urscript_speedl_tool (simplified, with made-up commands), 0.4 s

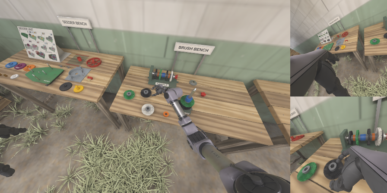R 72 675 521, -75 66 1, 9 9 99, 36, tips 15 11 124, 24 81 126, 5 43 74, -11 40 66, -27 37 60. L -384 320 35, 0 100 0, 46 0 -89, 96, tips 15 12 123, 26 -105 124, 5 -106 125, -16 -106 122, -40 -102 103. Base. Head -27 55. Camera 782, 0 82 57, 100 0 0

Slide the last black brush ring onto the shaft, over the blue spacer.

right: speedl(in_tool([-0.022, 0.106, 0.026, -0.21, 0.00, 0.20]), a=5)
right: rq_move(159)
right: set_thumb([0.000, 0.000, 0.000])
right: set_index([0.000, 0.000, 0.000])
right: set_middle([0.000, 0.000, 0.000])
right: set_ring([0.000, 0.000, 0.000])
right: set_little([0.000, 0.000, 0.000])
left: speedl(in_tool([0.000, 0.000, 0.000, 0.00, 0.00, 0.00]), a=5)
left: rq_move(0)
left: set_thumb([0.000, 0.000, 0.000])
left: set_index([0.000, 0.000, 0.000])
left: set_middle([0.000, 0.000, 0.000])
left: set_ring([0.000, 0.000, 0.000])
left: set_little([0.000, 0.000, 0.000])
set_base([0.000, 0.000, 0.000])
set_head([0.00, 0.00])
